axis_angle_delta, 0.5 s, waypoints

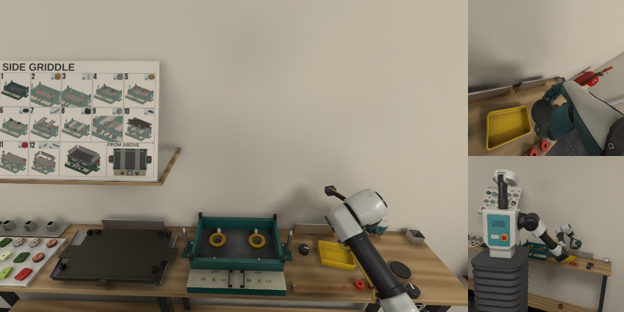R 446 -522 135, 2 -3 -100, 40 -92 3, 51, tips 15 13 124, 23 79 125, 6 80 125, -10 42 56, -22 41 51. Base. Head -13 28. Camera 87 -27 680, 85 -20 -49, -23 -97 0

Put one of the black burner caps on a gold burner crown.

position: 7.5 18.7 1.0; rotation: 0.09 0.03 -1.00 18.5; gripper: 3.7; thumb: 0.1 1.4 -0.2; index: -0.1 -0.9 -0.1; middle: 0.0 -0.7 -0.1; ring: 0.0 0.0 0.0; little: 0.1 -0.1 0.1
